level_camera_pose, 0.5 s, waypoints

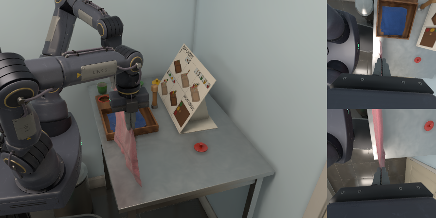R -91 589 777, 0 100 0, 95 0 31, 2. L -173 589 1031, 0 100 0, 95 0 31, 2. Base. Camera 900, 1 56 83, 100 -2 0
R477647444500600500595500531002 L457647508500600500595500531002 B500500500

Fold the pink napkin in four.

L457647508500600500595500531000
